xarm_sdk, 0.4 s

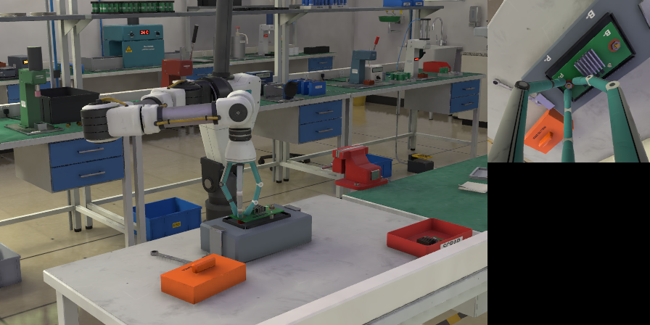R 390 -321 108, 0 1 -100, 98 19 0, 16, tips 0 -14 199, 14 7 199, -13 5 198. Base. Camera 1605 -1598 671, -67 71 -23, 73 68 -1
arm.set_servo_cartesian([390.5, -320.8, 108.4, 179.9, -0.3, 101.2])
arm.set_gripper_position(79)
arm.move_thumb(0.0, -13.9, 199.1)
arm.move_index(14.0, 7.0, 199.0)
arm.move_middle(-13.0, 5.0, 198.4)
base.move(0.0, 0.0, 0.0)

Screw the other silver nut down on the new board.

arm.set_servo_cartesian([390.3, -321.0, 108.3, 180.0, 0.2, 114.4])
arm.set_gripper_position(52)
arm.move_thumb(0.0, -13.6, 199.2)
arm.move_index(8.5, 4.9, 199.0)
arm.move_middle(-12.2, 6.7, 199.3)
base.move(0.0, 0.1, 0.0)
